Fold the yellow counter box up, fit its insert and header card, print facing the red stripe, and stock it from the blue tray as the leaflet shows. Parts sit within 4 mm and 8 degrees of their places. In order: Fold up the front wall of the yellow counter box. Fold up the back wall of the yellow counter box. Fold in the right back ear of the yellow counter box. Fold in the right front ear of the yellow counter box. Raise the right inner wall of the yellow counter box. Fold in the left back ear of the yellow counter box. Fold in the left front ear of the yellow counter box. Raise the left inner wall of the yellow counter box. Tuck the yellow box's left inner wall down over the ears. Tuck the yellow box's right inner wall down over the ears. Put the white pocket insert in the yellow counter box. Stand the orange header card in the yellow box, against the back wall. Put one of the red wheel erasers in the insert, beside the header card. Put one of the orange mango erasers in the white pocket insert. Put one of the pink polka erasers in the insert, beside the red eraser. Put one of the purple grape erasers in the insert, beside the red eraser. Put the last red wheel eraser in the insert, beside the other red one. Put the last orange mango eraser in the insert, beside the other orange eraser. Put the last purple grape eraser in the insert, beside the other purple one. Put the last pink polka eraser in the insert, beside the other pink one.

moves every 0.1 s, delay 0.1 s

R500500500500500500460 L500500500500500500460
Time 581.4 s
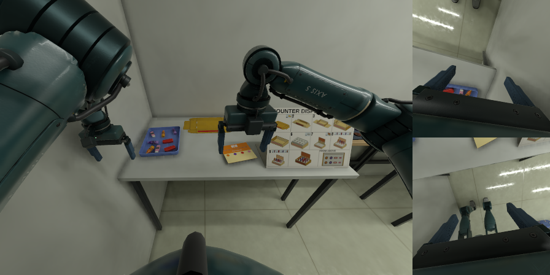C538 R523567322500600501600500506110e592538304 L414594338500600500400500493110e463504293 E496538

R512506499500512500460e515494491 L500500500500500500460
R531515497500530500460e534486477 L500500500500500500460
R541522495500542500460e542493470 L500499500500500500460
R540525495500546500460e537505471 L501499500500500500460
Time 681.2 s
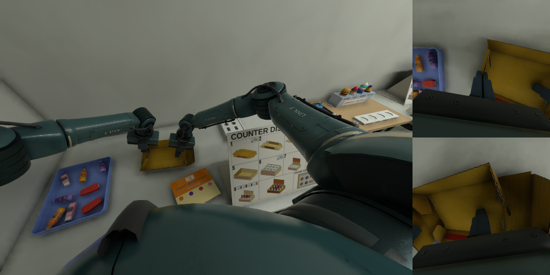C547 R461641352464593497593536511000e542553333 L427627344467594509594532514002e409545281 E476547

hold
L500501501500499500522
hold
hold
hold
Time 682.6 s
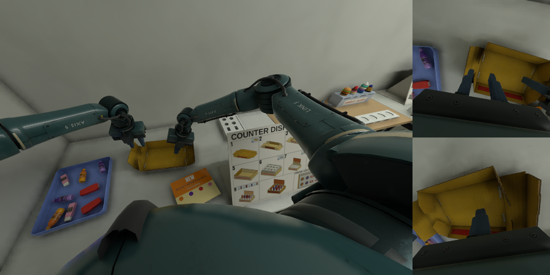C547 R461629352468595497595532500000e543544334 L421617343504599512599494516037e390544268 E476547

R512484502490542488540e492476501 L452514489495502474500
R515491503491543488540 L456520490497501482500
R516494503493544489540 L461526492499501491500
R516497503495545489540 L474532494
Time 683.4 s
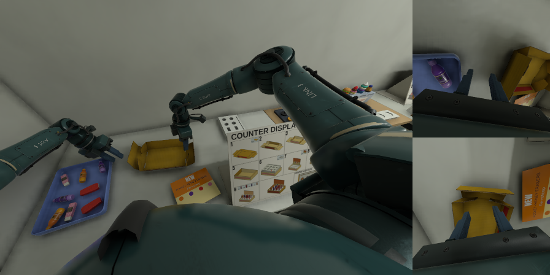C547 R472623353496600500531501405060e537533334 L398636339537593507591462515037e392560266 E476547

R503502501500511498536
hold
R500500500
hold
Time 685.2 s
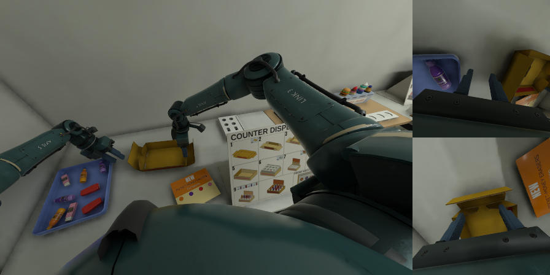C547 R472630353500600500513500401065e533537334 L399636339537593507592463515037e392560266 E476547

R500514498 L513499504
R501512498 L513499503
L508500503
R502512498499500499500
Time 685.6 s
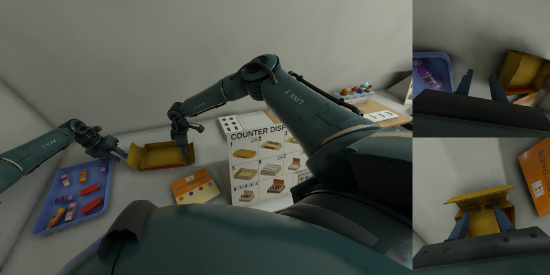C547 R471631354499600501513501401054e532537334 L404635340537593507592463515037e392560266 E476547

L500501501
hold
L500501501
L505501502500500498500
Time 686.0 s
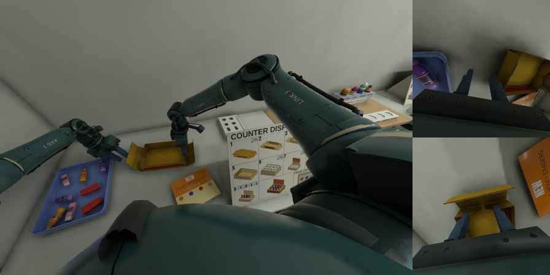C547 R471631354499600501513501401055e532537334 L404635340537593507592463515037e392560266 E476547

L510500503500500496500
L518496504500500495500
L524491505500500495500
L526490506501500495500
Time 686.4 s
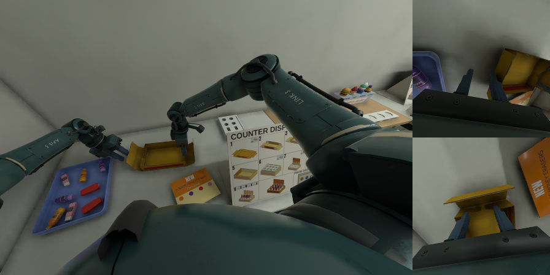C547 R471631354499600501513501401054e532537334 L410634341542591507589458515037e392560267 E476547

L524493506501500496500
L523497505500500497500
L521500505
L517503505
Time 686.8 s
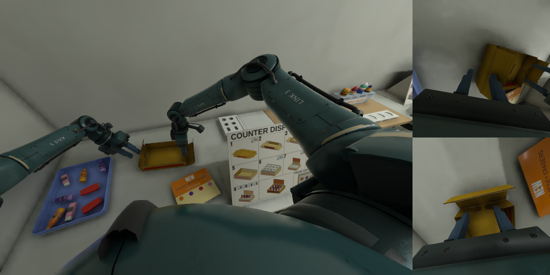C547 R471631354499600501513501401055e532537334 L420631343546588508587453514037e393560267 E476547

L514507504500500500496
L512509503500500504500
L512511503499500508492
L508514503497500513500
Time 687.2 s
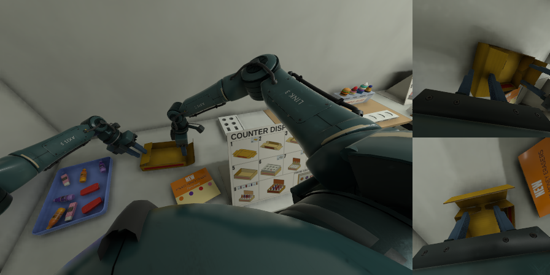C547 R471631354499600501513501401055e532537334 L425633344544589508588455515033e395560269 E476547

L503518502496500518496
L500518501496500521500
L501519501496500520496
L499515501497500517500
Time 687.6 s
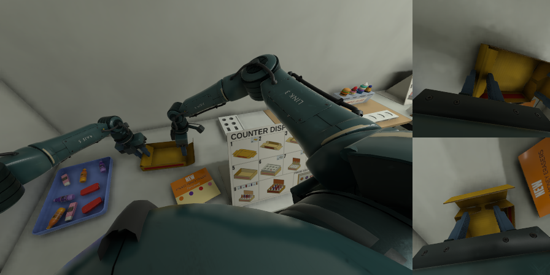C547 R471631354499600501513501401055e532537334 L426638344517599503597483516023e402557275 E476547

L499512500498500514478
L496508500499500508500
L494506499
L494506499
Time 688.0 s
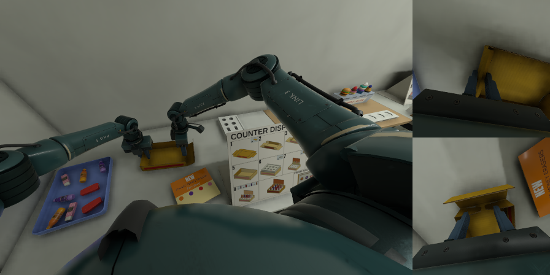C547 R471631354499600501513501401055e532537334 L425641344501600501599499515016e405556277 E476547

L495506499
L498507500498498501500
hold
hold
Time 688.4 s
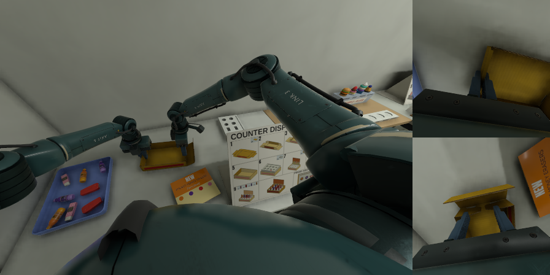C547 R471631354499600501513501401055e532537334 L424640344500600501599500514006e405556277 E476547

L499509500498498500506
L499511500
L499513500499498500506
L499514500500499500506
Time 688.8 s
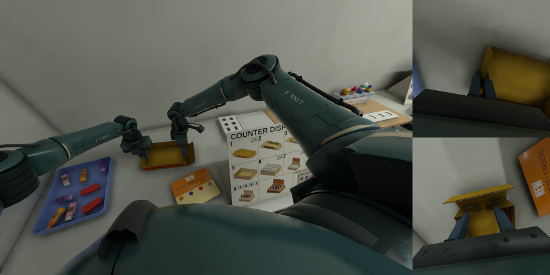C547 R471631354499600501513501401055e532537334 L424641344500600501599500515007e406556278 E476547

L499514500499499499506
hold
hold
hold
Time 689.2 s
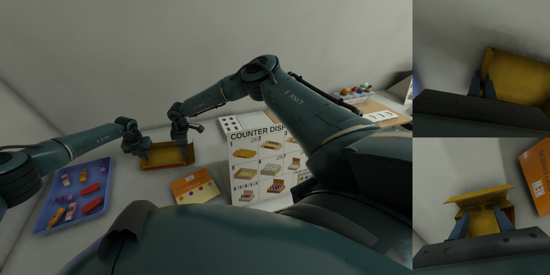C547 R471631354499600501513501401055e532537334 L424642344500600501599500515007e406557278 E476547

R502488498499500499496
R502468498499498499483
R503461502502491502500
R507471502503482504500
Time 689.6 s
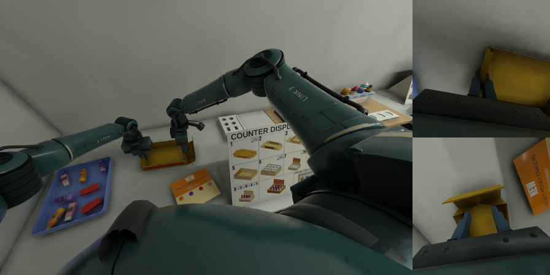C547 R472625353500600500514500401042e534533333 L424642344500600500599500516007e406557277 E476547

R510486503504474506500
R512495504504467507500
R512499504505464508500
R512500503505464508500e530502500
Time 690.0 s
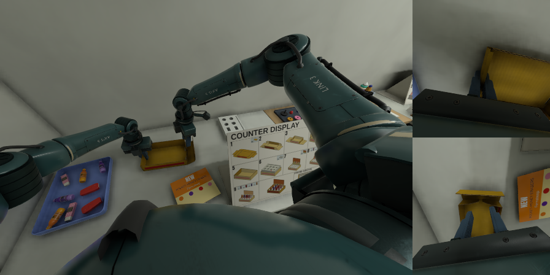C547 R476617354491599505548508413038e545528334 L424643344500600500599500516006e407557277 E476547

R513501502505464508500e532502498
R513501502506463509500
R513501502506463509500
R513501502506463508500
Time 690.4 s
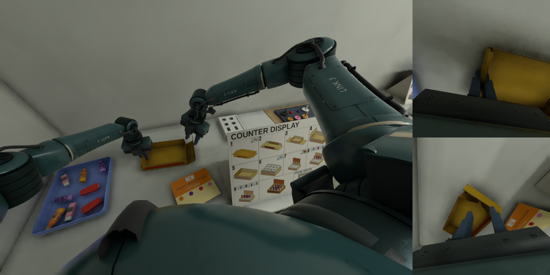C547 R482616355474597505586525456038e562531333 L424642344500600500599500516006e406557277 E476547

R513502501505463508500
R514504501505466508500
R523512503504476505500
R531521505502488503500
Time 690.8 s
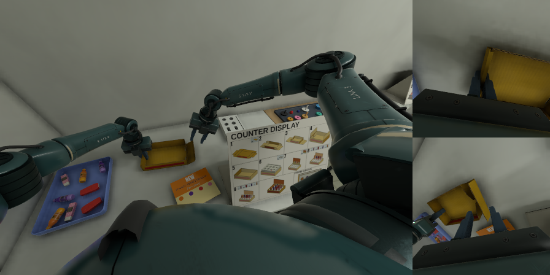C547 R489617355464593497593536505038e573537330 L424643344500600500599500516006e406557277 E476547

R524526504500495501500e513511495
R511527502e499508500
R499526500e491511503
R495524499
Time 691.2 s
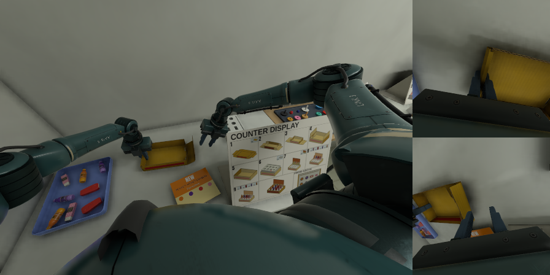C547 R497627356463593495592538513038e576541329 L424643344500600500599500516006e406558277 E476547

R495515500
hold
hold
hold
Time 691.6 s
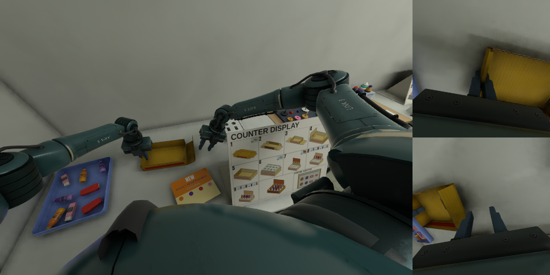C547 R495633356463593495592537512038e573544330 L424643344500600500599500516006e407557277 E476547

R487501503500498502500
R474500505500497504500
R469496502499498505500
R472491498499499505500
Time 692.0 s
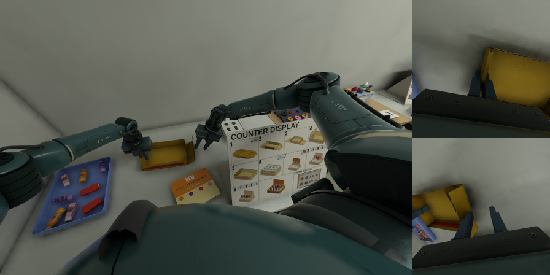C547 R488633357460591494590541515037e570546331 L424643344500600500599500516006e407557277 E476547

R474490496499500505500
R475492496499500504500
R476496496
R478500497
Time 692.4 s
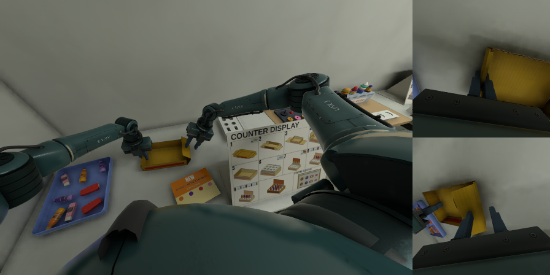C547 R478629355454588492587547515037e565547332 L424643344500600500599500516006e407557277 E476547

R483504497
R487507498500500500496e486501502
R488509499501500497500
R489510499502500492495
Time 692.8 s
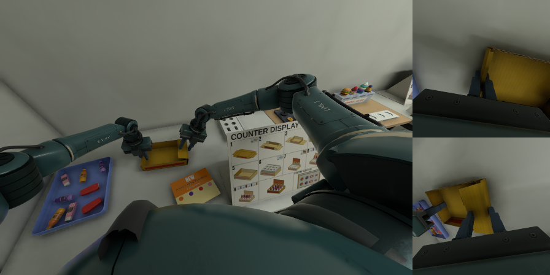C547 R471631354454589492587546515034e558548333 L424643344500600500599500516006e406558277 E476547

R493514499502500486500
R496518499503500482496
R498519499504499480500
R498519499504499480495
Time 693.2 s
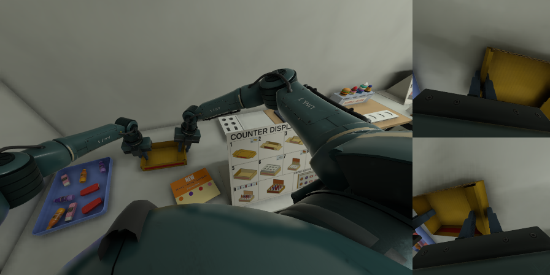C547 R469636354479598497596521516026e541545334 L424643344500600500599500516006e407558278 E476547

R500515500503500482500
R501512500502500486490
R504508500501500493490
R504506500500500498492
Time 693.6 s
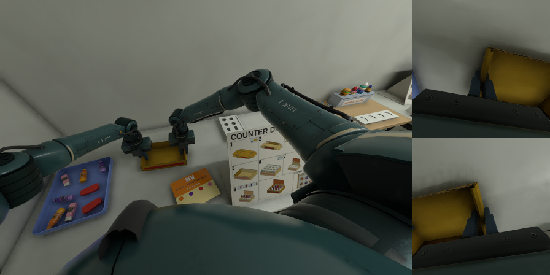C547 R470639355500600501599500516015e530545333 L424643344500600500599500516006e407558278 E476547

R505505500499500500493
R503505499499500499494
hold
hold
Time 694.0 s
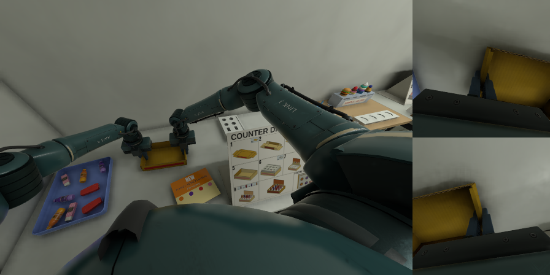C547 R471639355500600500599500516006e531545333 L424643344500600500599500516006e407557277 E476547

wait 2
R500505500500500500506
R500508500
R500510500
R500512500
R500511499499500500506
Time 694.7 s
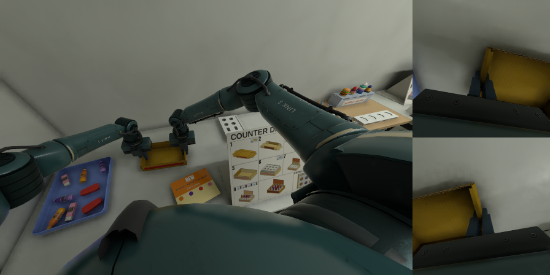C547 R471640355500600501599500517007e530546333 L423643344500600500599500516006e407558278 E476547

hold
hold
hold
hold
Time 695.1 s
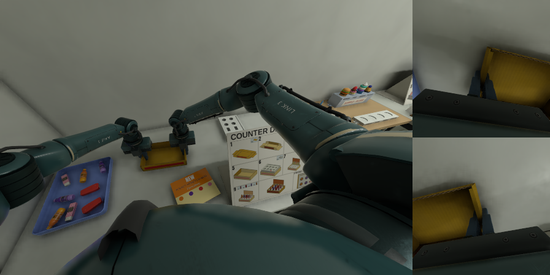C547 R471640355500600500599499516007e530546333 L424643344500600500599500516006e407558278 E476547

R500501501500500500500
hold
R499501501
hold
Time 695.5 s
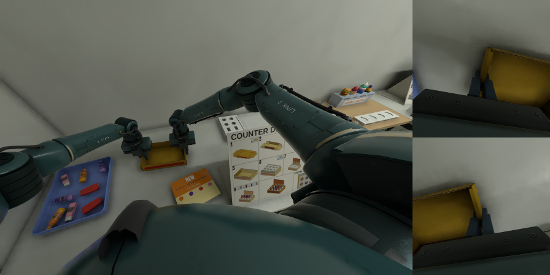C547 R471640355500600500599499516006e530546333 L424643344500600500599500516006e407558277 E476547

R500501501
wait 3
R500501501500500500520 L500506499500500500490
L500504499
R500497500 L500501500
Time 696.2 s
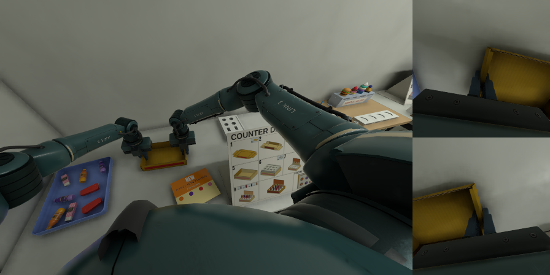C547 R471640355500600500599500516020e531546332 L424643344499600500599501516006e406557277 E476547

R499481500
R500465500500502500500
R504463503500513500500 L499501500
R509471506500526500500 L500501500500499500500
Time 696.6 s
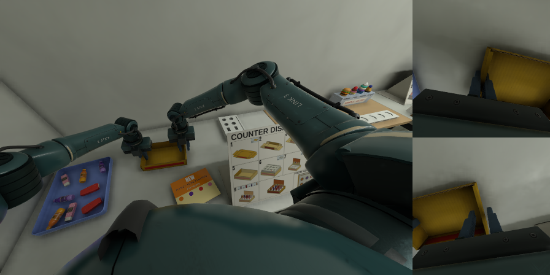C547 R472629355500600501600500509026e534538334 L424643344500600500599500516006e407557277 E476547

R514483509500537500500 L502501501500494500500
R518492511499542500510 L504501502500488499500
R524497515499545499500e515492501 L506501503500485499500
R529498519500546499500e518493501 L506501502500485500500
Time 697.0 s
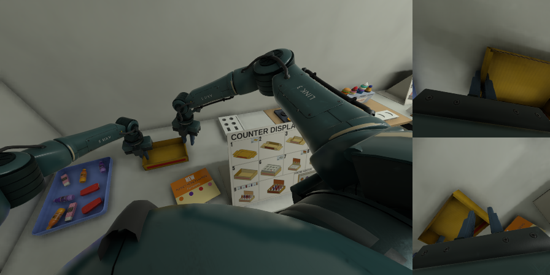C547 R480624360500600500588500452037e540534334 L425643344500600501595500530006e408558278 E476547

R533498522501546499500e527501501 L506501502500485500500
R536499523500546500500e528503501 L506501502500486500520
R539499524500546500500e526500500 L504501502500491500500
R540499525501545499500e524500499 L501497501
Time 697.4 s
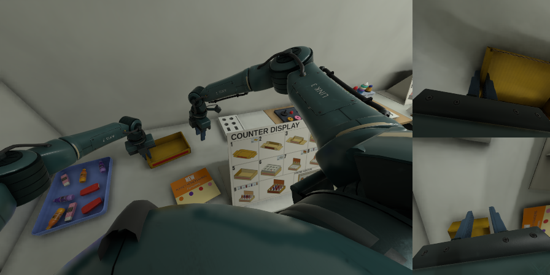C547 R495623369500600500538500407036e551533334 L428643345500600500588500547017e410558278 E476547

R541500526501546499500e527508498 L500477500
R541500527500546500500e524508497 L499456498500501499500
R542501526500546500500 L492454488500503500500
R539500525500546499500 L483464475500506500500
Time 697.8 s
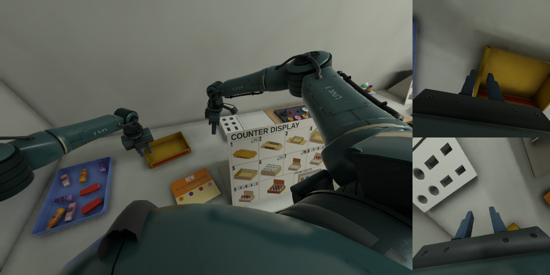C547 R510622379500600500479500402036e559535333 L427631344500600501588500547026e405552278 E476547

R536499523500546499500 L475473465500508500500
R533500521501545499500 L472478460499510500500
R529501519501545499500 L471480458499511500500
R526502517500544499500 L470480457499510500500
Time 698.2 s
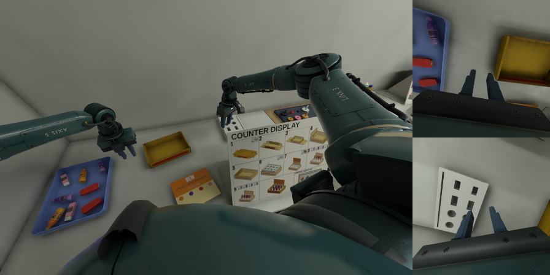C547 R527622389500600500417500444036e565537332 L415618328500600501594500534026e384540263 E476547

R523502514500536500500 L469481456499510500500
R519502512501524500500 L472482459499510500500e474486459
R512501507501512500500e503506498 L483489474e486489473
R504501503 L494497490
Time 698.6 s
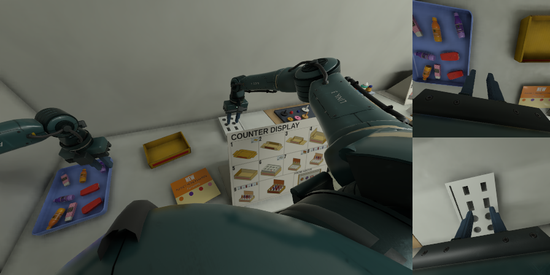C547 R535623394499600500402499479036e566539332 L405611312500600501597500522026e374535247 E476547

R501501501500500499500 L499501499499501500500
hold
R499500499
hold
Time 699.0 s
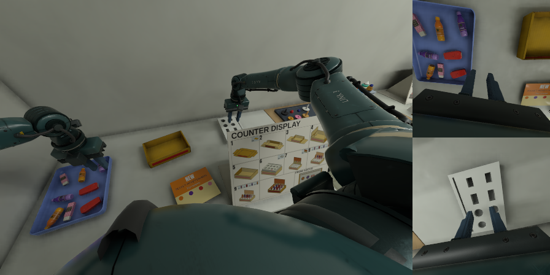C547 R535622394500600500402500479036e567538332 L404610312500600500598500521026e374533247 E476547

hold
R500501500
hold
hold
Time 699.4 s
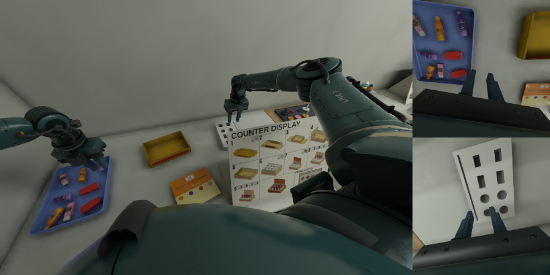C547 R535622394500600500402500479036e566538332 L404610312500600500598500521026e374533247 E476547

hold
R494506484
R488511468e520498495
R487512461e522499493
R488510464
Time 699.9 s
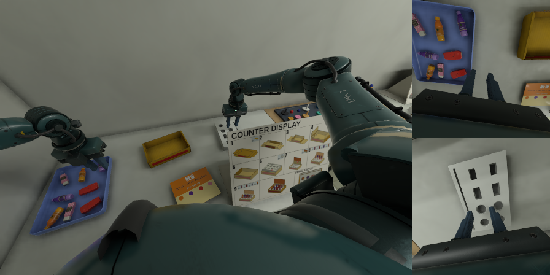C547 R532625385500600500402500479036e570538331 L405610312500600500598500521026e374533247 E476547

R492506477
hold
hold
R500501500499501500500
